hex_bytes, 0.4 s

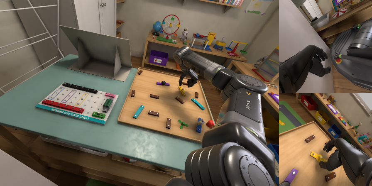R 355 419 597, -1 100 0, 100 1 6, 43, tips 15 18 124, 23 75 125, 6 75 125, -10 40 66, -21 40 59. L -138 806 -315, 8 99 15, 21 13 -97, 31, tips 15 -23 124, 21 -70 126, 4 -70 125, -12 -71 122, -28 -73 109. Base. Head -45 34. Camera 1246, 9 66 74, 99 -14 0

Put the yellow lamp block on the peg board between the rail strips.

7D08128E37E97E38018EE800800800800800800800800800800800800800800800800800800800800800AD5800800800800800800800800800800800800800800800800800800800800
